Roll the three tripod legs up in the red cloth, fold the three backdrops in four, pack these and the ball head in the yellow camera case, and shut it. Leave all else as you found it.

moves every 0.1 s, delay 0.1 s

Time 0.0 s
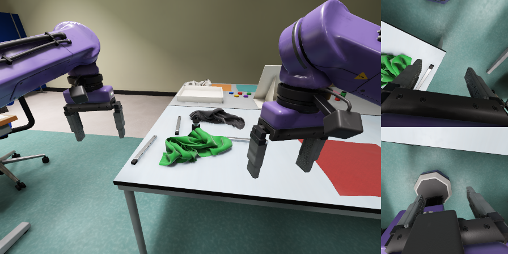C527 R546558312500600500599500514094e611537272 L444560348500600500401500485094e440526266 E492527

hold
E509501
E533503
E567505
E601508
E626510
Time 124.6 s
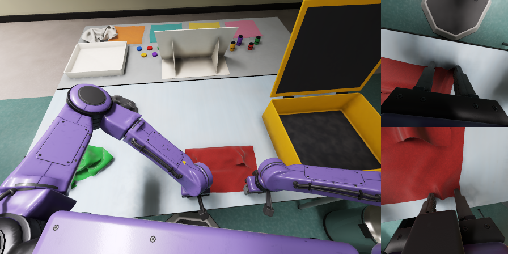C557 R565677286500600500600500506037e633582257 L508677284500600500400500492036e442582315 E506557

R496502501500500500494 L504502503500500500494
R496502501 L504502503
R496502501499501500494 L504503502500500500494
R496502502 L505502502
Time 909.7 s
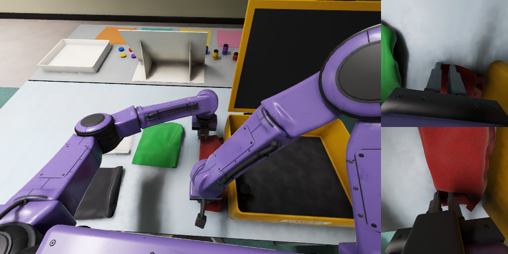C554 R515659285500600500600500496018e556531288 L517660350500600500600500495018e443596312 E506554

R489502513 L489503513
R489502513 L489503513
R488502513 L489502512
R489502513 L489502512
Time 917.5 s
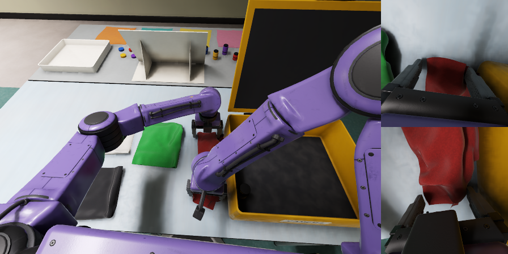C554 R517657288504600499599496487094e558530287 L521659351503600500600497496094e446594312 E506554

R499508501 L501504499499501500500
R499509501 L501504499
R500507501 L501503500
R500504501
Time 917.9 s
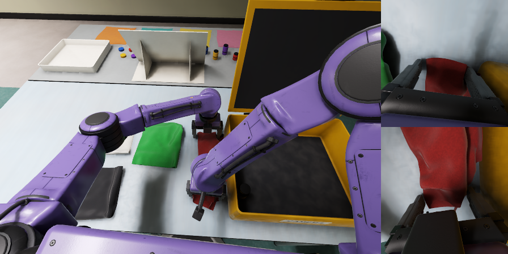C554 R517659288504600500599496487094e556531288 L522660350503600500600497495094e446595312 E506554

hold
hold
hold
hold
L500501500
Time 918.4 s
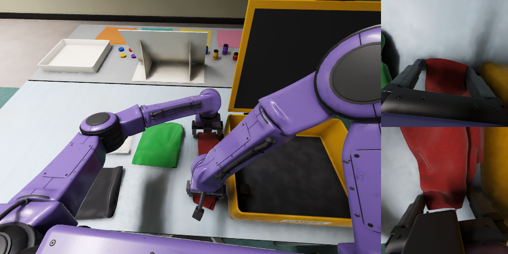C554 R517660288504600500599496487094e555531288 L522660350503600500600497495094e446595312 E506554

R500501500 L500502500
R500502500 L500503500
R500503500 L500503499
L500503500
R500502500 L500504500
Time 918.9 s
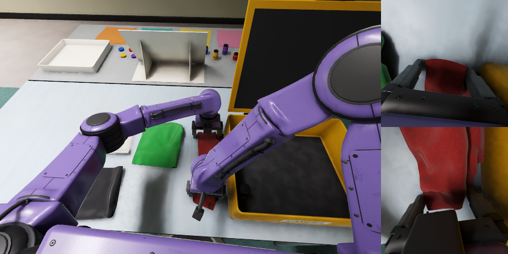C554 R517661288504600500599496487094e555532288 L522661350503600500600497495094e446595312 E506554

R500502500500500500490 L500504500500500500491
L500503500
hold
L501503500500500499497
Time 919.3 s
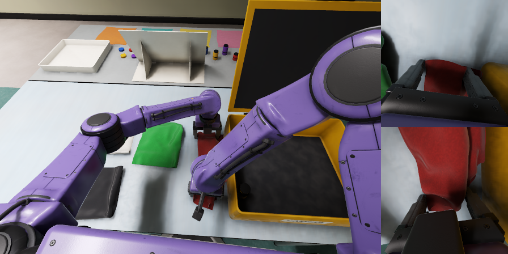C554 R517661288504600500599496487084e554532289 L522661351503600500600497495085e447595312 E506554

R500502501
hold
R500502501500501500492 L501503500499500499493
hold
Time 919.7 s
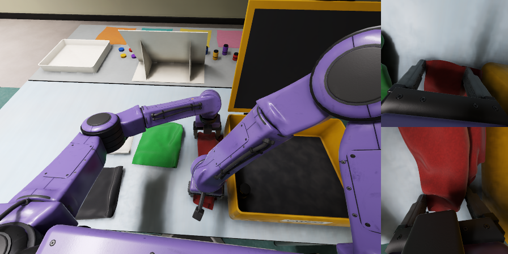C554 R517661288504600500599496487084e554532289 L522661351503600500600497495083e447595312 E506554

R500501501
R500501501500500500500
hold
R500502501
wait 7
R500501501
hold
R500502501
hold
hold
hold
hold
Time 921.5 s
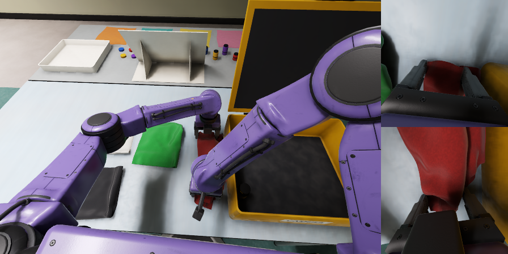C554 R517661288503600500599497486076e554532289 L522661351502600500600498495076e447595312 E506554

hold
hold
hold
R500501501
hold
R500502501
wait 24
R500501501500500500490 L501503500500500499490
hold
R500502500
hold
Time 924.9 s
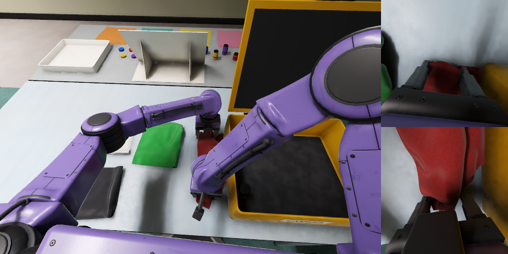C554 R517661288504600500599497486066e554532289 L522661351502600500600498495066e447595312 E506554

R500502500500500500490 L500503500500500499490
hold
hold
hold
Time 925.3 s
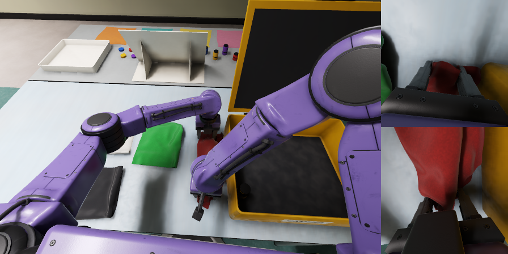C554 R517661288504600500599496487056e554532289 L522661351503600500600497495056e447595312 E506554

R500502501500500501490 L501503500500500499490
hold
hold
hold
R501502501500500500492 L501503500499500499490
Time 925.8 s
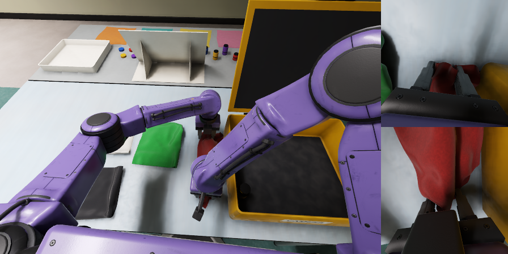C554 R517661288504600500599496487046e554532289 L522661351503600500600497495047e447595312 E506554

hold
R500502500500500500497
hold
R500502500500500501493 L501503500500500499492
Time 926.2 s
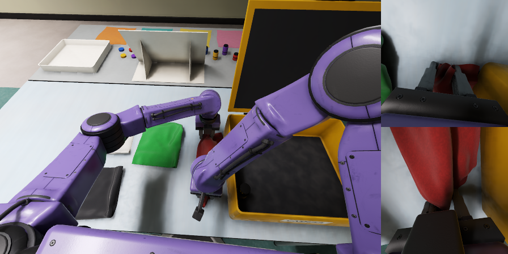C554 R517661288504600501599496486036e554532288 L522661351503600500600497495037e447595312 E506554

hold
R500502501499500501497 L501503500500500499497
hold
R500502501500500501492 L500503500500500500493
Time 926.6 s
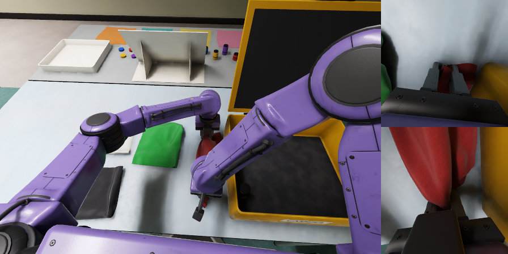C554 R517661288504600501599496486027e554532288 L522661351504600500600496495026e446595312 E506554

hold
L500503500500500500497
hold
R500502501499500500490 L500503500499500500493
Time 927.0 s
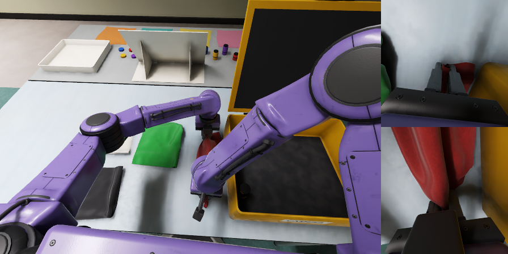C554 R517661288503600501599497487020e553531288 L522661351504600500600496495017e446595312 E506554

hold
R500502501499500500491 L499503500499500501493
R500502501500500500491 L499503500500501501493
R500502501500500500491 L499503500500500501495
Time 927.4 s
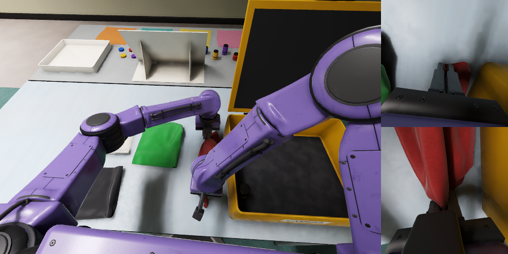C554 R517661288504600500599496487017e554532288 L522661351504600500600496495009e446595312 E506554

L499503500500500500495
hold
hold
hold
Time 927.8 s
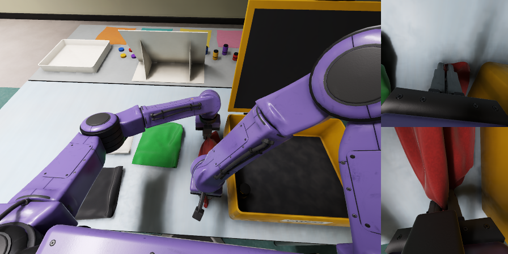C554 R517661288504600500599496487017e554532288 L522661350504600500600496495008e446595312 E506554

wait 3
R500501500
R500500500 L499502501
R500498501 L499499501
R499495501 L498497501
R499492501 L498493500500500501500
R499490500 L498490500
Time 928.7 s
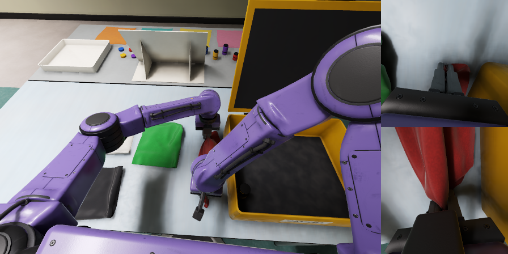C554 R517660288504600500599496487017e554531288 L522661350504600500600496495008e446595312 E506554

R498488500 L498488500
R498487500 L498487500
R496486501 L497487501
R495486501 L495486502
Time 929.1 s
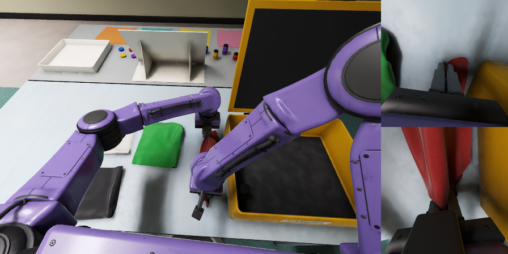C554 R516657288504600500599496487017e557529287 L521658350504600500600496495008e445593312 E506554

R493485502 L493485502
R492485502 L492485502e492495501
R491485503 L491486502e492496501
R492487503 L492487503
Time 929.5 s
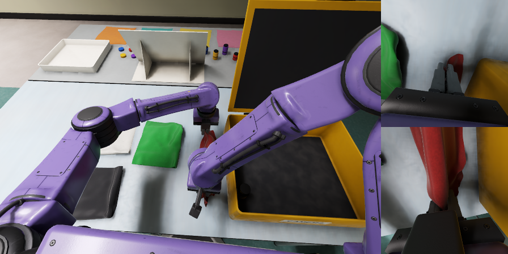C554 R515652289504600500599496487017e559527286 L519653351504600500600496495008e443590313 E506554

R493490503 L493490503
R495493502 L495493502
L497496501
hold
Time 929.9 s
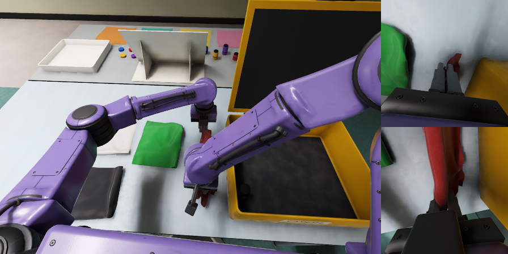C554 R512649290504600500599496487017e560526285 L517650352504600500600496495008e441589313 E506554

hold
hold
L500500500
hold
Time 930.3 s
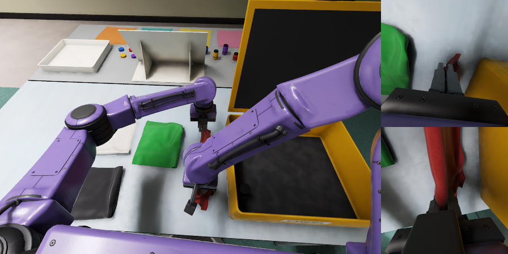C554 R512648290504600500599496487017e560526285 L517649352504600500600496495008e440589313 E506554

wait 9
R500499500501500501500
R501499501501499502500e507501501 L499499500500499500500
R501498501501498504500e512500501 L497498500500498500500
R502497501501497506500 L495497500500496500500
R502496501502496508500 L494496500500495500500
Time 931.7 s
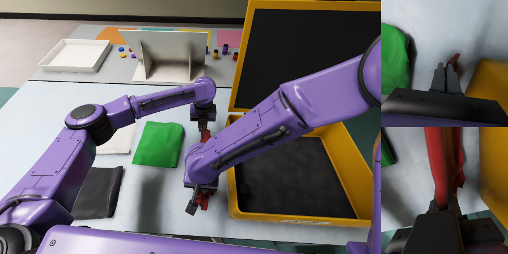C554 R512648290502600501599498488017e562526285 L516649352504600500600496496008e440589313 E506554

R503495500502495509500 L493495499500495500500
R503495501502494510500 L493494499500494500500
R503495500502494510500 L493495499500494500500
R503494501502494510500 L493495500500494500500
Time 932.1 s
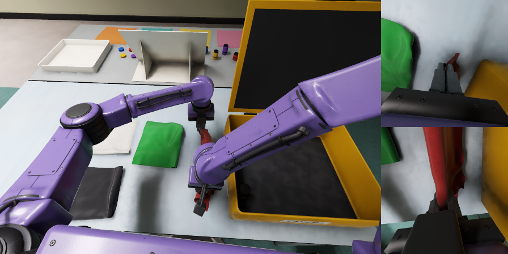C554 R513647290492600502599508493017e568525284 L514648352504600500600496502008e438588314 E506554

R503494500502494510500 L493495500500494500500
R502494500502494511500 L492494500500494500500
R502494500502494511500 L492494499500493500500
R503494500502494511500 L492495499500494499500
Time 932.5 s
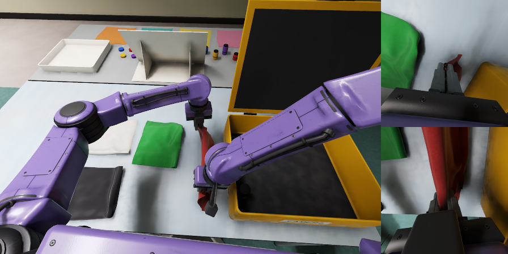C554 R514645290480598503598520500017e576525283 L512646352504600500600496509008e435586313 E506554

R503494501502494510500 L493495499500494499500e491500499
R503495500502495509500 L493495500500494500500e493500499
R502495500502495508500 L494496500500495500500
R502496500502496506500 L495497500500496500500
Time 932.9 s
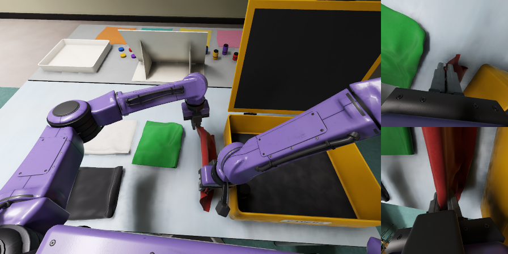C554 R515643290469595503595531507017e585526282 L509644352505600501599495516008e432585313 E506554

R501497500502497504500 L496498500
R501498500501499503500
L499499500500499500500
hold
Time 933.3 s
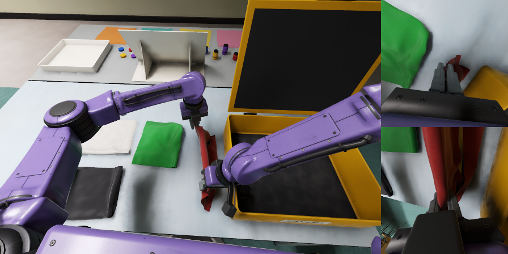C554 R515642290463593504593536511017e589527281 L508643352505600501598495519008e431585313 E506554

hold
hold
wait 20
R499500501500500499500 L500501499500501500500
R497502501500501498500e495501504 L500502499500502501500
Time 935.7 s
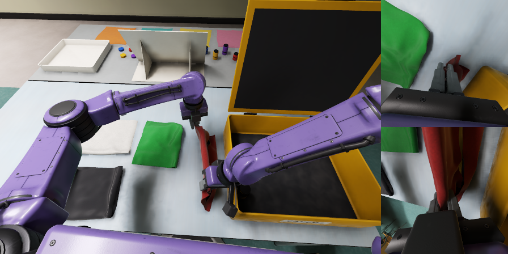C554 R515642290462593504592537511017e590528280 L508643352505600501598495520008e431585313 E506554

R495504501499503497500e486500506 L500504499500505501500
R492507501498505495500e477498508 L500505500500507501500
R490509500498507494500e469497508 L500508500500510501500
R488510500497508492500e465498509 L500509499500512502500
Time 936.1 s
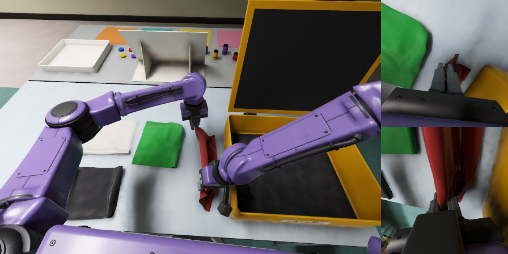C554 R513644290466594503594533507017e586528282 L508645352504600501599496514008e431586313 E506554

R487511500497508492500 L501511499500513502500
R487512500497508492500 L502511499500513502500
R487512500497508492500 L502512499500512502500
R488512500497508492500 L502512499500512502500
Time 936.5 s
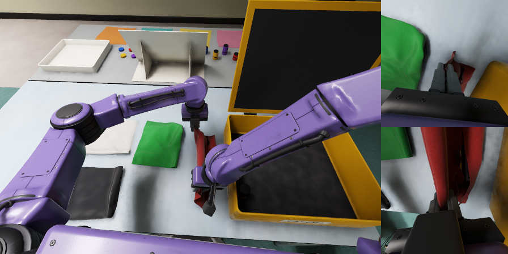C554 R510648290475597502597525497017e575528285 L509648351502600500600498500008e433587313 E506554

R487512500497508492500 L502512499500510501500
R488513500498507492500 L502512499500508501500
R487513501499506492500 L503513499500506500500e505509499
R488513501500505492500 L503513499500505500500e504511498
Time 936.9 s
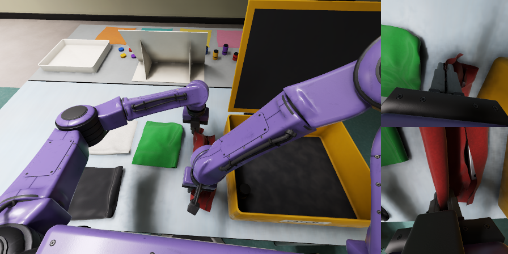C554 R505652291485599501598515488017e565530288 L509652351500600500599500489008e435589313 E506554

R488513502500505492500 L504514499500504500500
R488513501500505492500 L504514499500504500500
R489512501499505492500 L504513500
R490511501499504493500 L504512499500503500500
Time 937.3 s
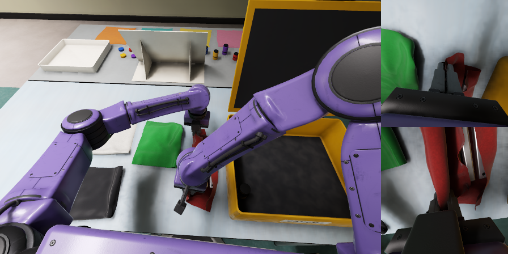C554 R502656291494600501598506482017e555533289 L510657351500600500599500484008e436592312 E506554

R492508501500503495500 L503510499
R495506501500502497500 L502507499
hold
hold
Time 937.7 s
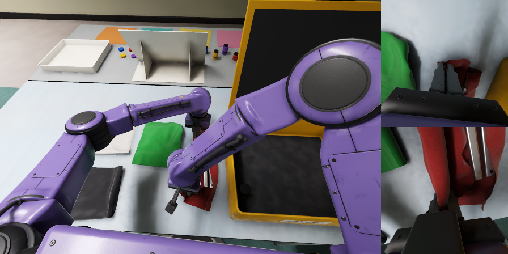C554 R499659291500600500598500479017e548536290 L511660351500600500598500482008e438594312 E506554

hold
R500500500
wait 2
L500501501500500500508
R500500500500500499500
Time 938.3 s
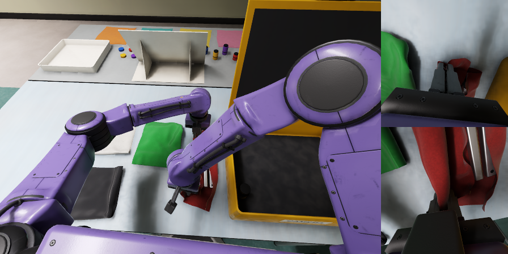C554 R499659291500600500598500478017e548536290 L511660351500600500598500482008e438594312 E506554

R500500500500500499510 L501500500500500500511
R499500500500500499508 L501499500
R500499500500500500513 L501499500500500500513
hold
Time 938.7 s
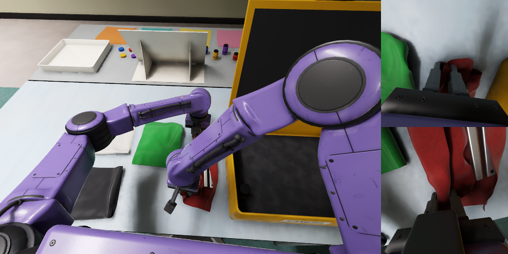C554 R499659291501600500598499478025e548536290 L511660351500600500598500482021e438594312 E506554

R500494500500500500515 L500495501
R500487501500499500500 L499488502500499500500
R499475501500498500500e516488497 L498477502501498500505e495491502
R500465502500498500500e523484495 L497466502e494486503
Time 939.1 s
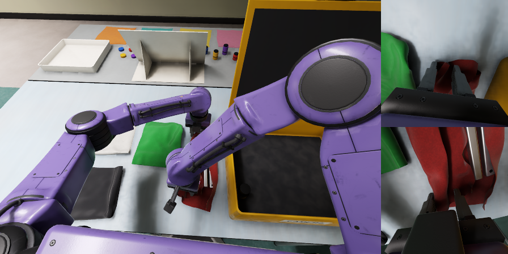C554 R499658291501600500598499479042e548535289 L511659351500600500598500482034e438593312 E506554

R500461502500498500500e525483493 L497462502500498500500
R500465502500498500500e521485493 L497465502
R500475501500499500503e515490495 L497476501
R500486501
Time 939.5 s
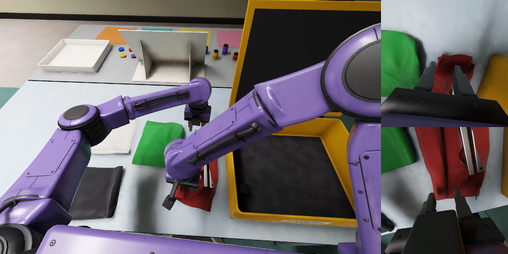C554 R499647292500600500598500481042e556530287 L510648352500600500599500484039e436588313 E506554

R500494500 L499495501
hold
hold
hold
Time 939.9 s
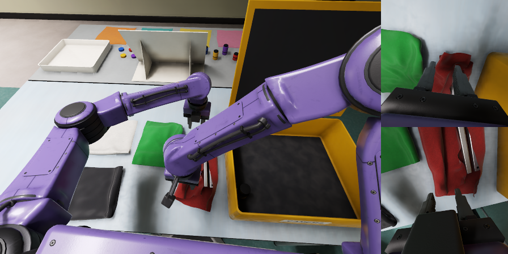C554 R499643292500600500598500481045e558529287 L510645352500600500599500484039e436587313 E506554

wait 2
R499499503500499500500 L498498500500499500500
R497497506 L495496501500499500505
R494494512500498500500 L490493503500498500500
R490491518500498500504 L485490505500498500504
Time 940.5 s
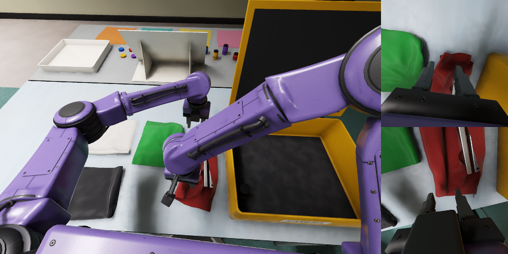C554 R498643293500600500598500482045e558529287 L509644352500600500599500485044e435586313 E506554

R487490525500497500500 L480489506500498500500
R485491529500497500500 L477489508500498500500
R484494532500496500500e498515510 L476492508500498500500
R484497533e495518511 L475496509500498500500
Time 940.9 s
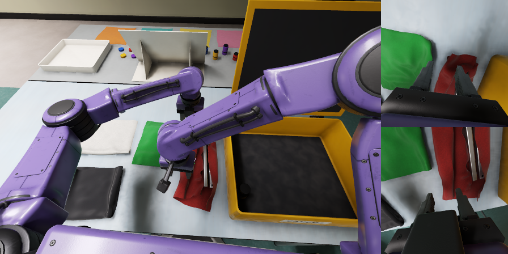C554 R494640301500600500599500485049e558531288 L503640354500600500599500487048e431584313 E506554

R484500533500497500500e493520512 L476499509500498500500
R484503533500497500500 L477502509500498500500
R485506531 L479503508e487503496
R487507528500498500500 L481505507500499500500e487506495
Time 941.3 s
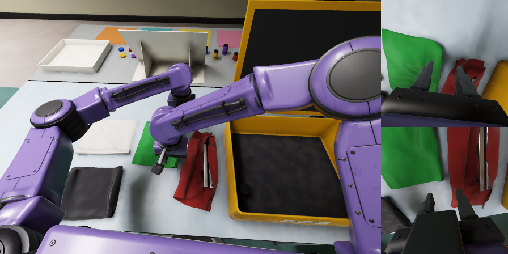C554 R489640312501600499599499489049e556537292 L495640357500600500599500490048e425584312 E506554

R490506521 L486505505500499500500
R493505515501499500500 L490504504
hold
hold
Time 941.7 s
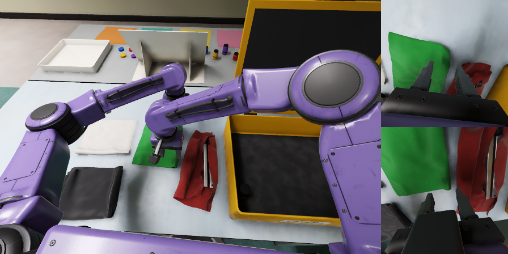C554 R486641318501600499599499490049e553543294 L491641359500600500600500491048e422585311 E506554

hold
hold
R500503500500500501500 L500503500500500501500
R499507500500500502500 L500507499500500502503
R499513499500500504500 L500514499500501503500
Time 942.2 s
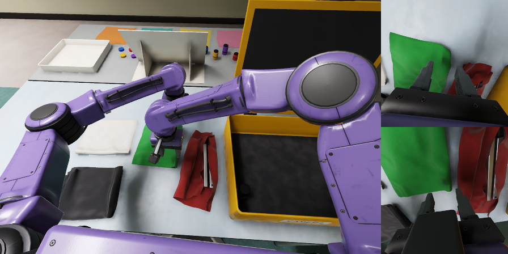C554 R486642319500600500600500490049e552543295 L490642359500600500600500491048e422585311 E506554

R498519498500500505500 L500520498500501504504
R498524498501500507500 L500525498501502506500
R498525498501500507500 L500526499501502507500
R498524499501500507500e506514507 L500524499501501506500e511511501
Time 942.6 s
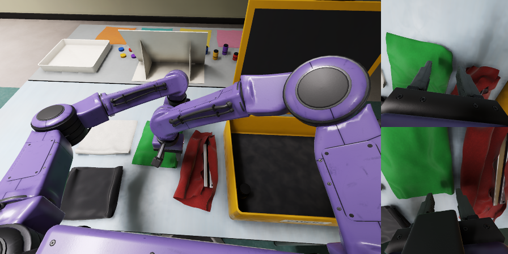C554 R485648319495600500599505490049e553546296 L490648359495600501599505489054e424587311 E506554

R499521499 L500521500501501505500
R499519500 L500519499
R500516500 L500516500
R500513500500500501500 L499513499500500500500
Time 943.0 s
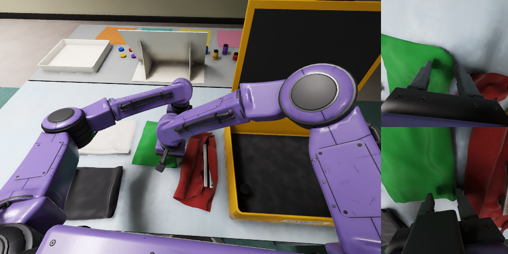C554 R484655319490599501599510490049e554550298 L490655359489599501599511488054e427590311 E506554

R500510500 L499510500
R500507500 L500507500
hold
hold
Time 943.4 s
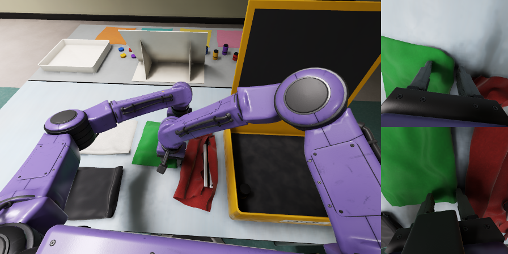C554 R485659319489599501599511490049e553552298 L490659359490599501599511488054e427591311 E506554

hold
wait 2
R500502500 L500502500
R500504500500500499500 L500504500
R500505499 L500504499
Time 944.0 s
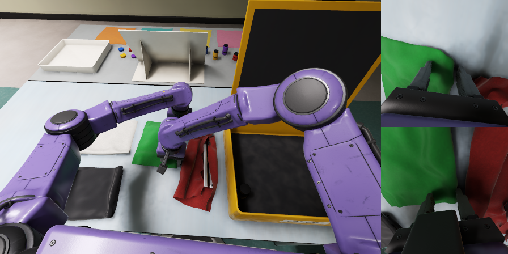C554 R485659319489599501599511490049e553552298 L490659359490599501599510488054e427592311 E506554

hold
R501501500
hold
hold
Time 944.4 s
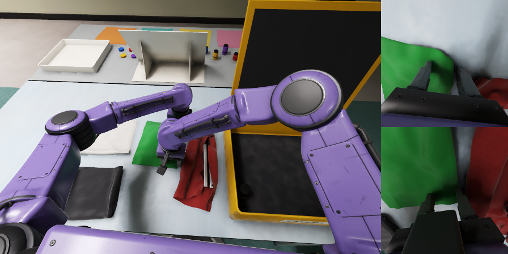C554 R485660319490599501599510490049e552553298 L490660358490599501599511488054e428592311 E506554

R500500500
L500501500
R500501500 L500502500
R500502500 L500503500
R500503500 L500504500
